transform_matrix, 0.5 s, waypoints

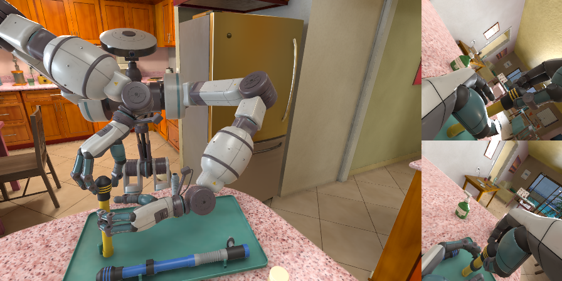R 648 -23 244, 10 -9 -99, 58 -80 13, 32, tips 21 30 153, 30 82 154, 5 83 154. L 651 -11 167, -42 -91 -4, -91 42 1, 48, tips 21 -24 153, 30 -92 155, 6 -92 155. Camera 1204 165 585, -91 17 -38, 17 98 2
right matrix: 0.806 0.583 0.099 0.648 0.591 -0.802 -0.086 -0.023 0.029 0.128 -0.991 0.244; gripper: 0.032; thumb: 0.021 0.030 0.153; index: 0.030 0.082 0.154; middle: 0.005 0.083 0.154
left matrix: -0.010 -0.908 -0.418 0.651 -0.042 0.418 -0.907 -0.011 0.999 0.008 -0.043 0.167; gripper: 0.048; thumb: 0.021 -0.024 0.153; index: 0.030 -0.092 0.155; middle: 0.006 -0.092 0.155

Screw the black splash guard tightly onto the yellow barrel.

right matrix: 0.808 0.589 0.030 0.651 0.590 -0.807 -0.027 -0.017 0.008 0.040 -0.999 0.243; gripper: 0.017; thumb: 0.022 0.054 0.147; index: 0.029 0.067 0.150; middle: 0.006 0.074 0.150
left matrix: -0.010 -0.908 -0.418 0.652 -0.042 0.418 -0.907 -0.011 0.999 0.009 -0.043 0.167; thumb: 0.021 -0.023 0.153
